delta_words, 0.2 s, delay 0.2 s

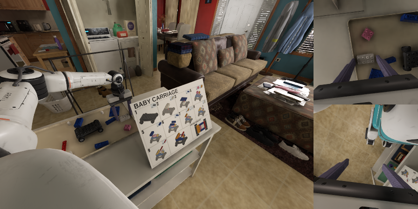R 250 244 -51, 0 100 0, -82 0 57, 128. L -209 499 525, -1 100 0, -81 0 -58, 79. Base. Head 35 38. Camera 530, 0 62 79, 100 0 0

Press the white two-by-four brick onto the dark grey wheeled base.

R right 0 L right 1 down 2 tipaway 0 close 40 B500500500
